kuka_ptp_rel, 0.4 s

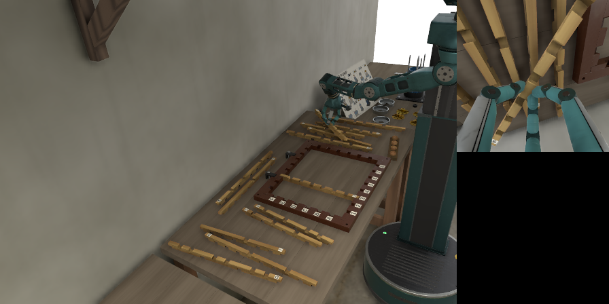R joints 104 58 36 -24 -105 -65, -68 -547 75, 17 -17 -97, 72 -65 24, 8, tips 0 -23 154, 6 4 147, -6 4 147. Torso joints 693. Base. Camera 1661 164 1072, -66 -55 -52, -58 81 -12

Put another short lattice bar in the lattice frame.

PTP_REL {A1 -5.24, A2 -0.43, A3 0.81, A4 12.42, A5 -5.44, A6 33.57}
GRIP(22.8)
